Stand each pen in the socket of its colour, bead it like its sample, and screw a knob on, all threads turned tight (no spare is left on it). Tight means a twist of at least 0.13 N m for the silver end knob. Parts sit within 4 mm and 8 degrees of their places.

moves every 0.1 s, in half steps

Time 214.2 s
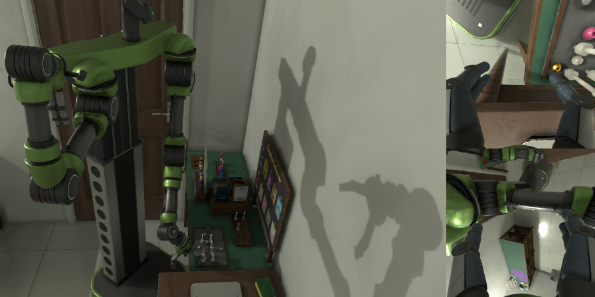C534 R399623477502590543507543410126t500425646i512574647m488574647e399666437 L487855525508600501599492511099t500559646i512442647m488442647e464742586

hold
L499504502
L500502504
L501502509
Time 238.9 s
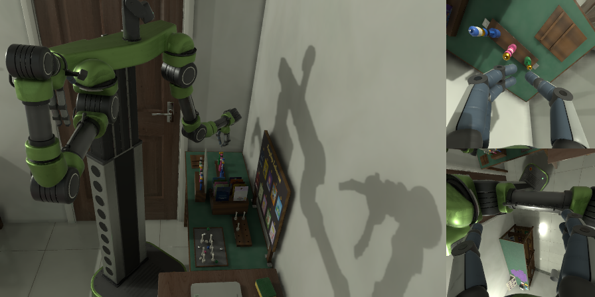C534 R399623478502590543507543410126t500425646i512574647m488574647e399666437 L526810718498600493437504577013t500516646i512486646m488486646e483745646

L519466323489544510500
L517476318492544509500
L514480315492544508500
L508480314494544504500
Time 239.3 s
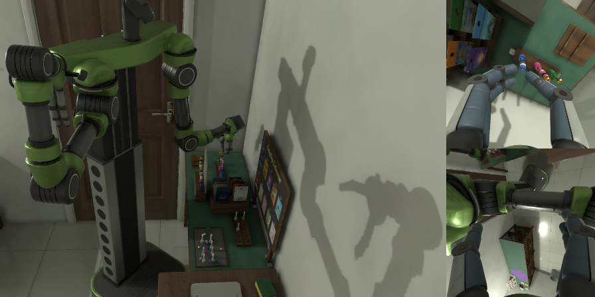C534 R400623477502590543507543410126t500425646i512574647m488574647e399666437 L529806690491599491456504590013t500516646i512486646m488486646e474749630

L500480313494544504500
L493480314497544503500
L487482314499544502500
L478482314499546502500
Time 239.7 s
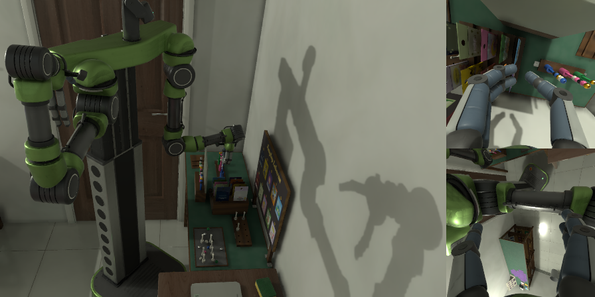C534 R399623477502590543507543410126t500425646i512574647m488574647e399666437 L528803660488599494479504598013t500516646i512486646m488486646e459750620

L470486315502548501500
L463492317507552499500
L461500318511556496500
L464512321514560493500
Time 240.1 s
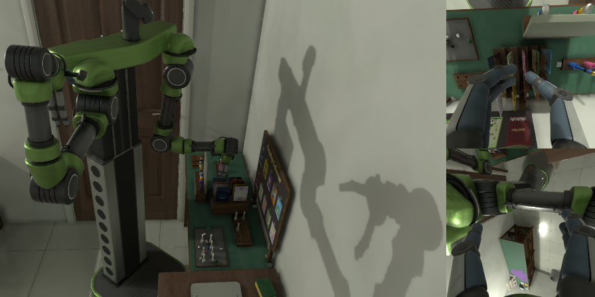C534 R399623477502590543507543410126t500425646i512574647m488574647e399666437 L523801631487599502507498600013t500516646i512486646m488486646e445748624

L469524323516564489500
L476538322515570485500
L483550321512572483500
L488558321506576485500
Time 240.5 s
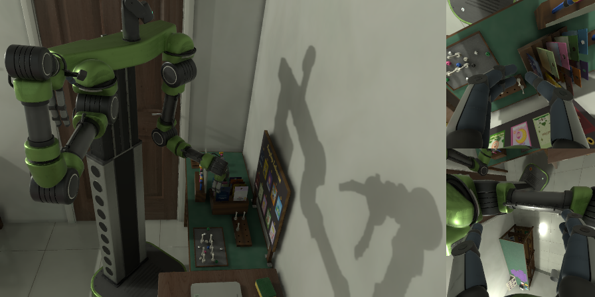C534 R399623478502590543507543410126t500425646i512574647m488574647e399666437 L520807604498599515542487590013t500516646i512486646m488486646e447747635

L488560321501576487500
L481562322497576492500
L474562323493576497500
L467562325490578502500
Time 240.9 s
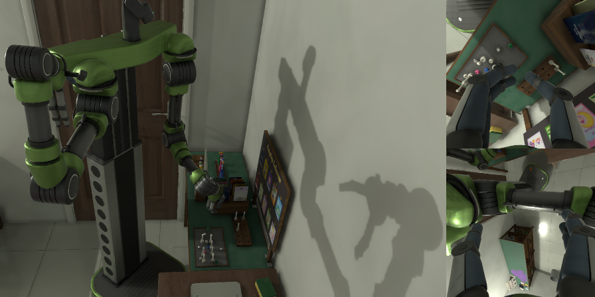C534 R399623477502590543507543410126t500425646i512574647m488574647e399666437 L518816576508599513573485566013t500516646i512486646m488486646e458749633

L459558328488578508500
L451554331484580513500
L444552337482580516500
L441554344481578518500
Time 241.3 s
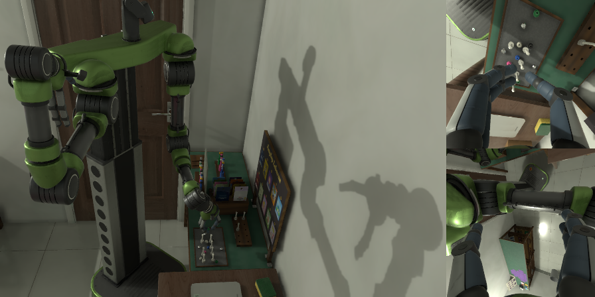C534 R399623477502590543507543410126t500425646i512574647m488574647e399666437 L512824553506600505593492535013t500516646i512486646m488486646e464750623

L445558370484566517500
L462562412488546512500
L477556451
L489540480
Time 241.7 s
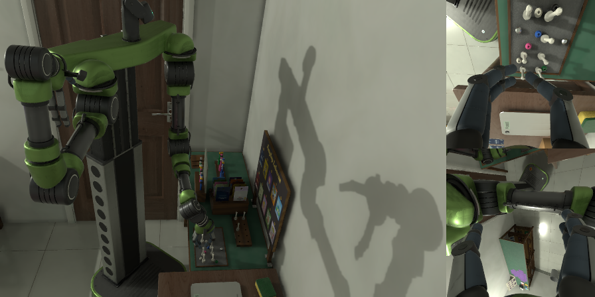C534 R399623477502590543507543410126t500425646i512574647m488574647e399666437 L505834535499600498600501507013t500516646i512486646m488486646e466749615

hold
L498506499497502501500
hold
hold
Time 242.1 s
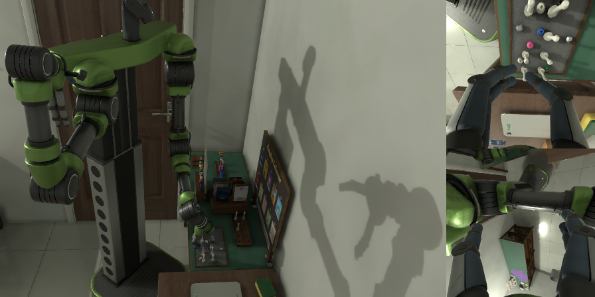C534 R399623478502590543507543410126t500425646i512574647m488574647e399666437 L505836535499600497600502506013t500516646i512486646m488486646e466749614

hold
hold
L502502501501498498500
L503504499501496498500
L503514499503496497500
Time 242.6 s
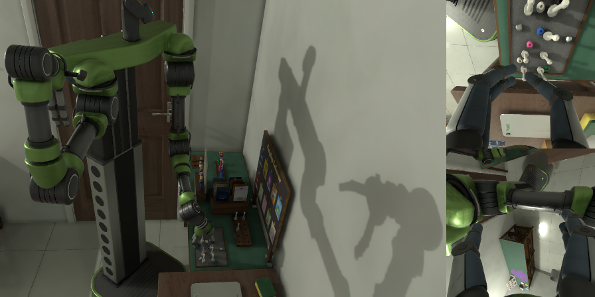C534 R399623477502590543507543410126t500425646i512574647m488574647e399666437 L505836534499600497600501507013t500516646i512486646m488486646e467749613

L502526501503496497500
L501540503
L502548501
L499550502
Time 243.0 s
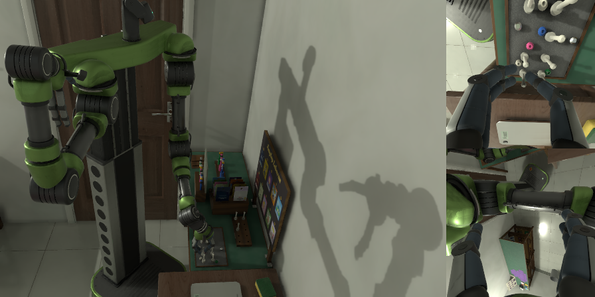C534 R399623477502590543507543410126t500425646i512574647m488574647e399666437 L505842534500600499600500508013t500516646i512486646m488486646e467749610

L499548502
L499532502
hold
hold
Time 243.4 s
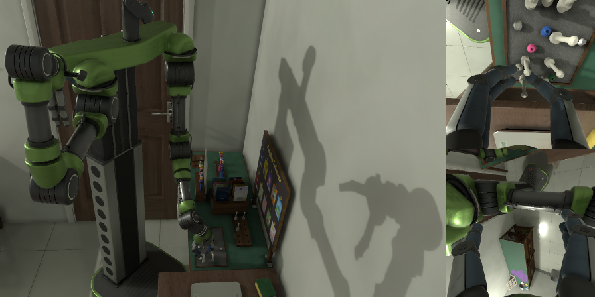C534 R399623477502590543507543410126t500425646i512574647m488574647e399666437 L505848534500600499600500508013t500516646i512486646m488486646e468748606

hold
L499500502
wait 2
L499506502
L499516502
L499526502497500501500
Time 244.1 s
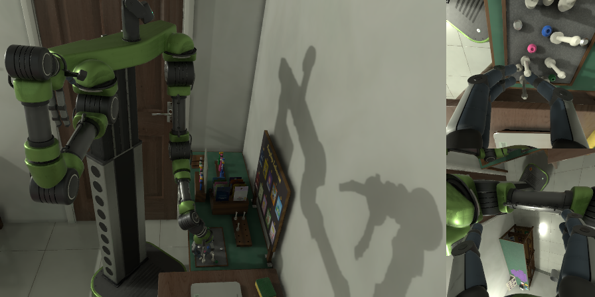C534 R399623477502590543507543410126t500425646i512574647m488574647e399666437 L505849534500600499600500508013t500516646i512486646m488486646e469748605

L499532502
L500534504
L501532503
L501522503
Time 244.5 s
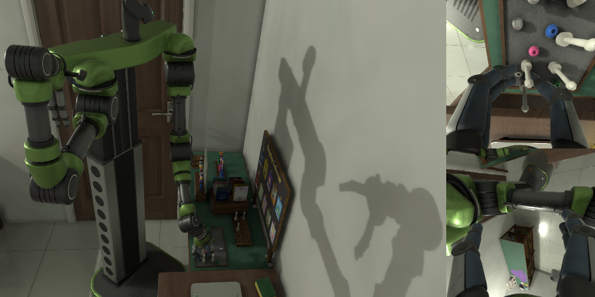C534 R399623477502590543507543410126t500425646i512574647m488574647e399666437 L505854534500600498600500508013t500516646i512486646m488486646e470747602

hold
hold
hold
hold
